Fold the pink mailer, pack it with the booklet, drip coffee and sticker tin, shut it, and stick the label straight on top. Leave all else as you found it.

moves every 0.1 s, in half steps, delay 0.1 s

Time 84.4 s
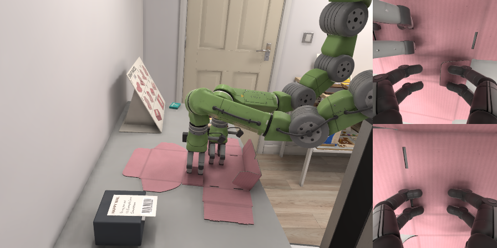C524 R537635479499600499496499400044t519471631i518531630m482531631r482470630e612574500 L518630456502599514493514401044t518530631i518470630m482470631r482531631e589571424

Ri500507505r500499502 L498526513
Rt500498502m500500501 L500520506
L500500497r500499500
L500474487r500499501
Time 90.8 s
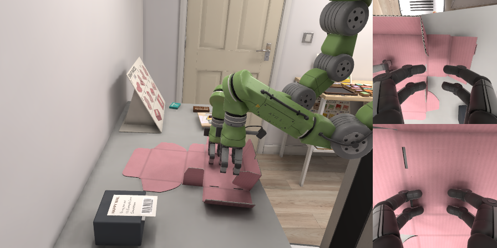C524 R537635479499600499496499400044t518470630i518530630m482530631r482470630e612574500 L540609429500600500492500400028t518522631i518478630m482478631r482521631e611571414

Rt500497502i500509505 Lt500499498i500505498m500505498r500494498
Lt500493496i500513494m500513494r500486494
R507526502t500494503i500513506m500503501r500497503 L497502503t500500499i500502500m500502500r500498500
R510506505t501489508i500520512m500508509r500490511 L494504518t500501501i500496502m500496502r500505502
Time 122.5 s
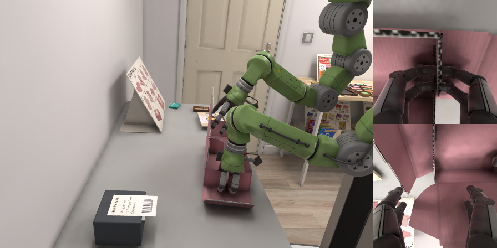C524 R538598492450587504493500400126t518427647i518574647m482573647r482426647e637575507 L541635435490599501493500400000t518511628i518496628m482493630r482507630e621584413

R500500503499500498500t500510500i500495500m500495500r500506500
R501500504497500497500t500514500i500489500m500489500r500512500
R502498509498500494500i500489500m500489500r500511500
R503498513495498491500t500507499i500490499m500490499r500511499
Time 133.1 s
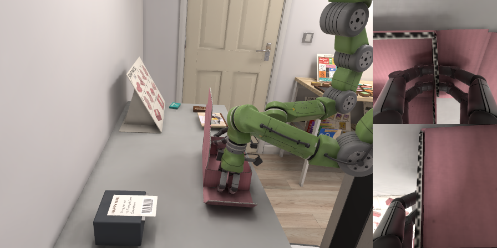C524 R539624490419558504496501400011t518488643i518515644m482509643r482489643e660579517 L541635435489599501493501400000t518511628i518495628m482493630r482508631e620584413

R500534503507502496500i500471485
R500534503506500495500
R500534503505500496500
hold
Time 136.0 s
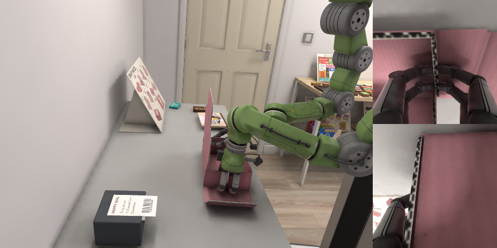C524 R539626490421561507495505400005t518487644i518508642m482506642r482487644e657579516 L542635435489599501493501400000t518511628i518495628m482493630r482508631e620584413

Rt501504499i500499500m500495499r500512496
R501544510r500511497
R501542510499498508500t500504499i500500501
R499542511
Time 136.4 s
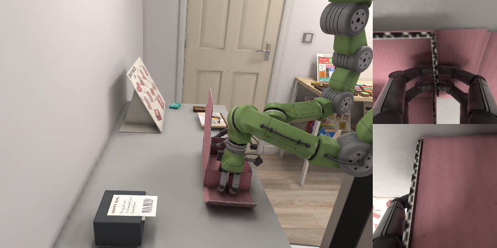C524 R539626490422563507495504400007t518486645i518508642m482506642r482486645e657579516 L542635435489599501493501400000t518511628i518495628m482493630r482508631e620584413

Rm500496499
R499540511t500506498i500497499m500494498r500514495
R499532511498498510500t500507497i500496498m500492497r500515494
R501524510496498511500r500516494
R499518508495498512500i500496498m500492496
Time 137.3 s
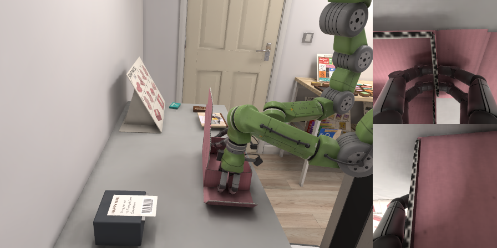C524 R539626490422563506493500400006t518486644i518508642m482508643r482488645e658579516 L542635435489599501493501400000t518511628i518495628m482493630r482507631e621585413

hold
R500516506
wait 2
R498522507
R499530508t500505498i500497499m500492497r500510496
R499534508t500502499i500499500m500497499r500504499
R499536508t500499500i500501500m500501500r500499500
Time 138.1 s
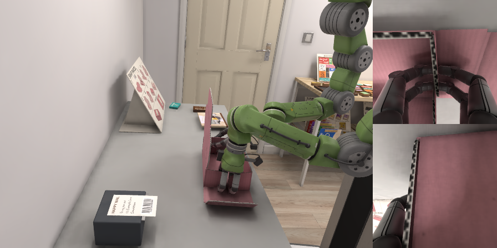C524 R539626490422563506493500400006t518486644i518507642m482508643r482487645e658579516 L542635435489599501493501400000t518511628i518495628m482493630r482507631e621584413

R501540510t500499500i500502500m500502500r500499500
R500542513t500499500i500503500m500503500r500499500
Rt500499499r500500499
R500542516i500502500r500501499
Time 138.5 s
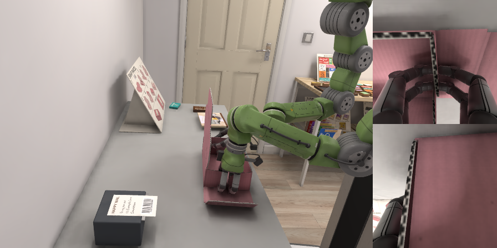C524 R539627489422563505494500400012t518482645i518510642m482510643r482483646e658579516 L542635435489599501493501400000t518511628i518495628m482493630r482507631e620584413

hold
Rt500501500
Rr500503499
Rt500502500
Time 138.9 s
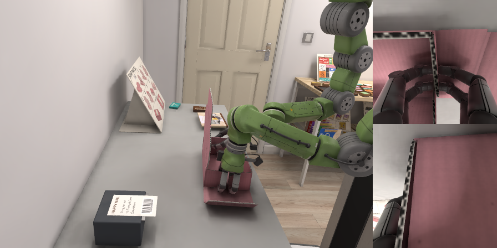C524 R539627489422563504495500400015t518481644i518512642m482510643r482482645e657579516 L542635435489599501493501400000t518511628i518495628m482493630r482507631e620584413

Ri500499500r500504499
R501538517
R497526515501496510500r500505499
R492514512501494510500t500502500
R491500511i500498500r500505499
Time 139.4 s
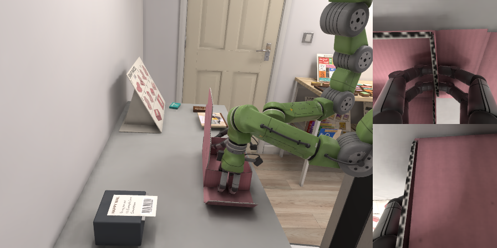C524 R539627490423563504495501400014t518482645i518512643m482511643r482483645e657579516 L542635435489599501493501400000t518511628i518495628m482493630r482507631e621585413

R491488508
R492482506i500497499r500504499
R497484503495494507500i500496499
R497490500i500496498r500501500
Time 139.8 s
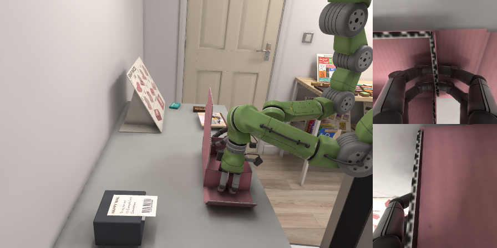C524 R538624491421561503496500400014t518483645i518513644m482512643r482486644e659579516 L542635435490599501493501400000t518511628i518495628m482493630r482508631e621585413

R497496500498498504500m500499500r500498500
Ri500495498r500497501
Rt501499502i500505503m500506503r500498502
Rt501501502i500507503m500507503r500500502
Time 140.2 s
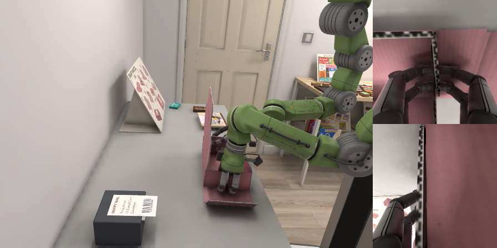C524 R538623491420559501498499400013t518483645i518512643m482512644r482485645e660579516 L542635435490599501493501400000t518511628i518495628m482493630r482508631e621584413

Rr500502501
Rt500504500i500503501r500504500
Rt500505500r500505500
Rt500505500
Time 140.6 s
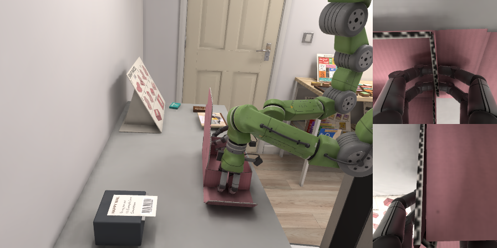C524 R538623491419559501498499400018t519486646i518520646m482518646r482486646e660578516 L542635435489599501493501400000t518511628i518495628m482493630r482508631e621584413

Rt500501500i500499500m500499500r500501500
Rt500507497i500487496m500488496r500511495
Rt500514492i500476490m500477490r500522489
Rt500519489i500471486m500473486r500528484
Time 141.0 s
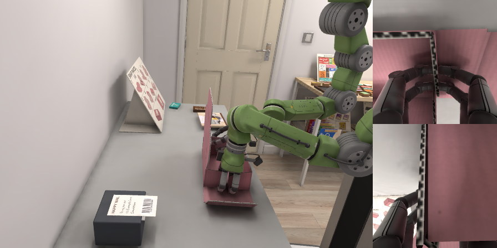C524 R538623491419559501498499400006t519489646i518512644m482511644r482490645e660578516 L542635435489599501493500400000t518511628i518495628m482493630r482508631e621584413

Rt500517491i500482491m500480490
Ri500484492r500524486
Rm500480490r500524487
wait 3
R499502496
hold
hold
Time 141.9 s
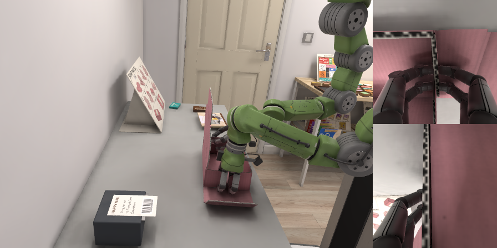C524 R538623491419559502498499400003t519491645i518510643m482510644r482491645e660579516 L542635435489599501493500400000t518511628i518495628m482493630r482508631e621584413

hold
R500512497t500514493i500487494m500482491r500521488
R500524500t500512494i500489496m500484493r500520490
R501534502t500511495i500491497m500485494r500518491
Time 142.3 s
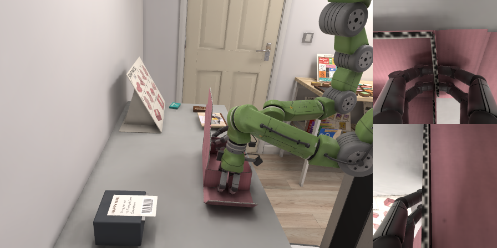C524 R537624491419558501498499400003t518491644i518510643m482510644r482491644e660579516 L542635435489599501493500400000t518511628i518495628m482493630r482508631e621584413

R501542502t500508497i500493498m500489496r500513494
R500544503t500503499i500497499m500496498r500505498
R501546504t500499500i500499500m500501500r500499500
R501542504t501499500i500501500r500499500
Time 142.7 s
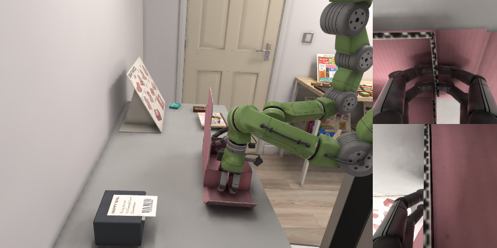C524 R538625491419559501498499400006t518489645i518511644m482512644r482490645e660579515 L542635435489599501493500400000t518511628i518495628m482493630r482508631e620584413

R501538504t501498500i500501500m500501500r500499500
R500536506t500499500i500502500m500502500r500499500
R498534507t500495500i500506500m500505501r500495500
Rt500493500i500509501m500506501r500493500
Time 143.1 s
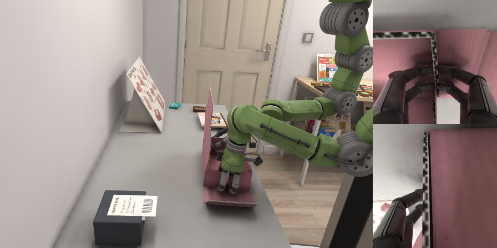C524 R538626490423563498499495400013t518485646i518514644m482514644r482486645e659579514 L542635435489599501493500400000t518511628i518495628m482493630r482508631e621584413

Rt500493501i500508502m500506502r500492501
Rt500496501r500495501
Rm500503502r500498501
Ri500501501m500502501
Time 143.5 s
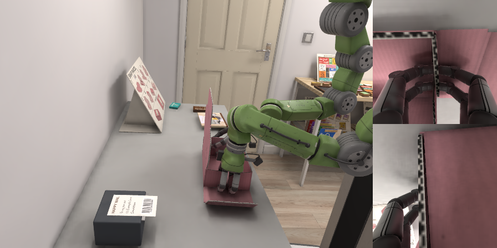C524 R538626490423564497498492400027t518479646i518522646m482519646r482479646e659579514 L542635435489599501493500400000t518511628i518495628m482493630r482508631e621584413

hold
R496536511
R496542511
hold
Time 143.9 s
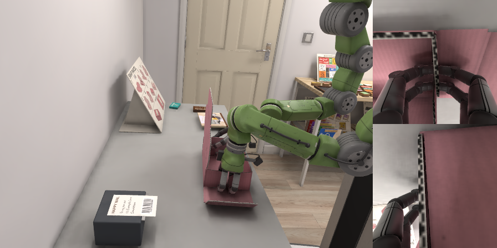C524 R538627491423564497497492400028t518479646i518523647m482521647r482479646e659579514 L542635435489599501493500400000t518511628i518495628m482493630r482508631e621584413

hold
hold
R497546508
R496550511
hold
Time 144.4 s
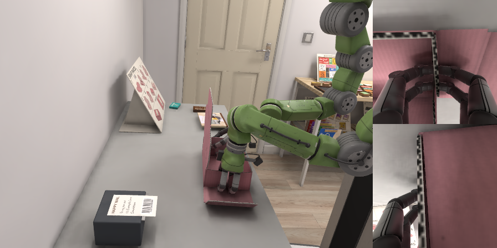C524 R538627491423564497496491400028t518479646i518523647m482521647r482479646e659579514 L542635435489599501493500400000t518511628i518495628m482493630r482508631e620584413

R497550508
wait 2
R497554508
R497558508
Ri500500499
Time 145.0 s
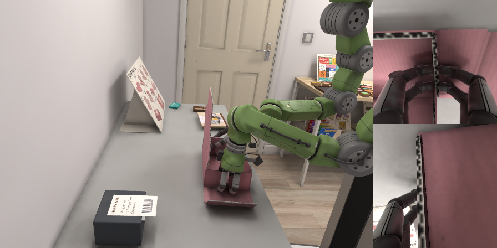C524 R538627491423564497495490401028t518479646i518523647m482521647r482479646e658579514 L542635435489599501493500400000t518511628i518495628m482493630r482508631e620584413

hold
hold
R498546507
R497530503
R496512501
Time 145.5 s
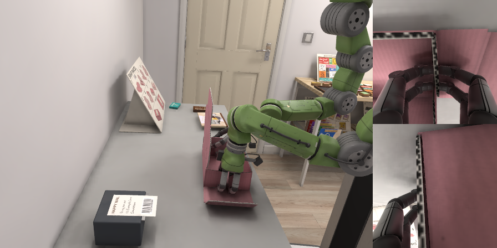C524 R538627491424565497495491401028t518479646i518523646m482521647r482479646e658579514 L542635435489599501493500400000t518511628i518495628m482493630r482508631e620585413

R496496501t500502500i500498501m500497500r500503500
R494486502t500503500i500496501
R494482502t500505500i500501500m500495500r500505500
R497486500t500505500m500495500r500505500
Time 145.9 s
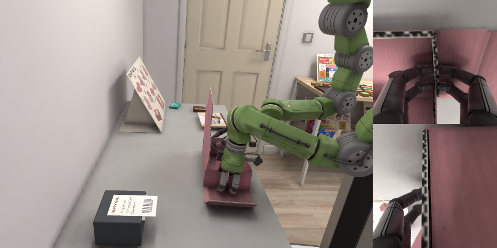C524 R538625490421562499500498400025t518481646i518522647m482518647r482481646e660579515 L542635435489599501493501400000t518511628i518495628m482493630r482508631e621585413

Rt500505500m500495500r500505500
Rt500505500m500495500r500505500
Rt500505500m500498500r500505500
Rt500501500r500501500
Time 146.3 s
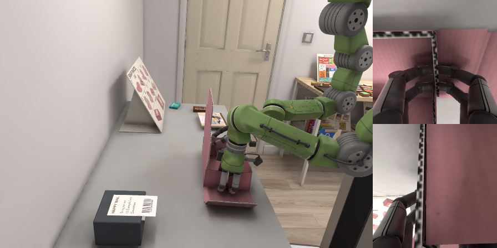C524 R538623491420560501498499400022t518486647i518524646m482515647r482486647e660579516 L542635435489599501493501400000t518511628i518495628m482493630r482508631e621585413

Rt500505497i500491497m500489495r500509496
R497502500t500511494i500482494m500480491r500517492
Rt500516493i500477492m500475488r500522489
Rt500514494i500484494m500479490
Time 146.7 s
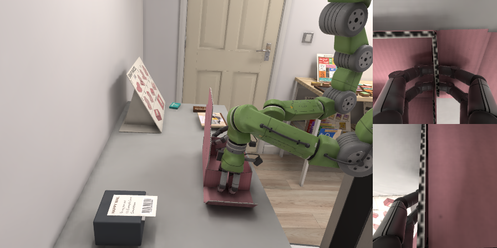C524 R538623491419559501498499400007t518490645i518513643m482510645r482490645e660579516 L542635435490599501493501400000t518511628i518495628m482493630r482508631e621584413

Ri500492497
hold
hold
hold
R500502497
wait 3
R499510496t500510495i500493497m500482491r500516492
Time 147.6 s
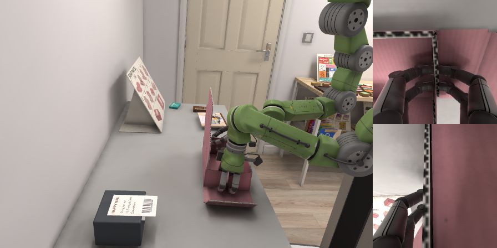C524 R538623491420559502498500400004t518491645i518511642m482510645r482491645e660579516 L542635435489599501493500400000t518511628i518495628m482493630r482508631e621584413

R499520493t500509496i500494498m500483493r500515493
R500526494i500495498m500485493r500514493
R499532496i500496499
R500538497t501509496
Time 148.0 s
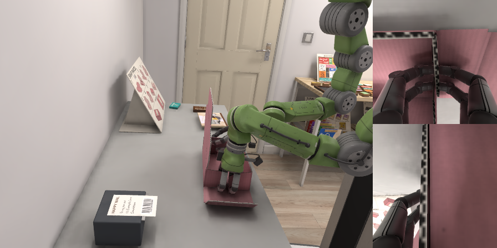C524 R537624491418558502498499400004t518490645i518510642m482510645r482490645e660579516 L542635435489599501493500400000t518511628i518495628m482493630r482508631e621584413

R500542497i500497499m500486494r500514494
R502546499
R502548499
hold
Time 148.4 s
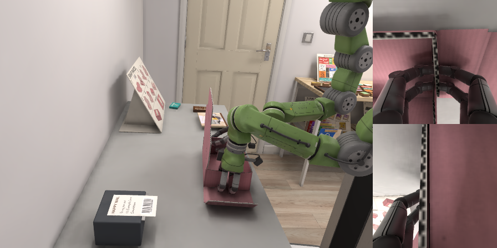C524 R537625491419559501498499400005t518489645i518510642m482509645r482489645e659579515 L542635435489599501493500400000t518511628i518496628m482493630r482508631e620584413

hold
hold
hold
R501546502t501508497i500501501m500491496r500512496
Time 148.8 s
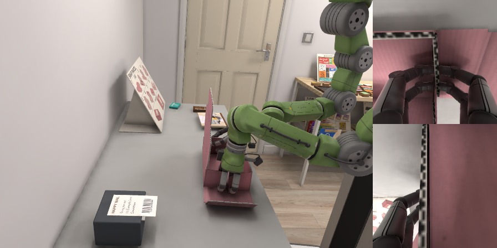C524 R537625491420560500499499400005t518488645i518510642m482508645r482489645e659579515 L542635435489599501493500400000t518511628i518496628m482493630r482508631e620584413

R501550502t501506498i500503501m500493497r500510497
R501552502t501505499i500504502m500494498r500509498
R500554503i500504502m500495499r500508498
Rt501505498i500504501m500496499
